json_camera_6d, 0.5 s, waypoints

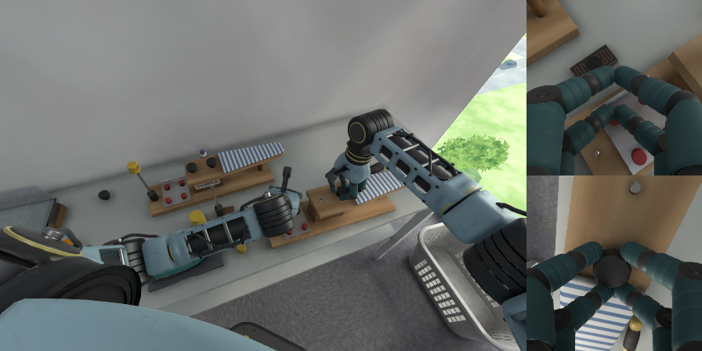R 224 40 652, 0 63 78, -56 -64 52, 13, tips 19 -16 130, 19 13 130, -19 5 131, -19 -6 130. L 62 62 656, 19 -6 98, 96 21 -17, 0, tips 19 7 130, 19 -6 130, -19 -6 130, -19 7 130. Base. Head 23 52. Camera 1469, 0 -62 -79
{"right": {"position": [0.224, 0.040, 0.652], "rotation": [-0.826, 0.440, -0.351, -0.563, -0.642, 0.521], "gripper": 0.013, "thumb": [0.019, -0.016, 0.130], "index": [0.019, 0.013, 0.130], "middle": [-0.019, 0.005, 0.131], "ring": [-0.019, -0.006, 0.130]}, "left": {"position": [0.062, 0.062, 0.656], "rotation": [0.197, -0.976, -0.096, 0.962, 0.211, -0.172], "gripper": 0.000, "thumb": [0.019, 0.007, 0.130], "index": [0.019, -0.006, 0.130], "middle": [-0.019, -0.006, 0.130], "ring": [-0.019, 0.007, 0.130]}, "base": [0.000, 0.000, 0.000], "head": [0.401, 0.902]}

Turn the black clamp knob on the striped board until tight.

{"right": {"position": [0.223, 0.041, 0.652], "rotation": [-0.785, -0.485, 0.385, 0.619, -0.612, 0.492], "gripper": 0.000, "thumb": [0.019, -0.009, 0.128], "index": [0.019, 0.004, 0.126], "middle": [-0.019, -0.007, 0.125], "ring": [-0.019, 0.005, 0.125]}, "left": {"position": [0.062, 0.063, 0.656], "rotation": [0.198, -0.975, -0.097, 0.962, 0.212, -0.171], "gripper": 0.000, "thumb": [0.019, 0.005, 0.129], "index": [0.019, -0.003, 0.129], "middle": [-0.019, -0.003, 0.129], "ring": [-0.019, 0.003, 0.129]}, "base": [0.000, 0.000, 0.000], "head": [0.401, 0.902]}
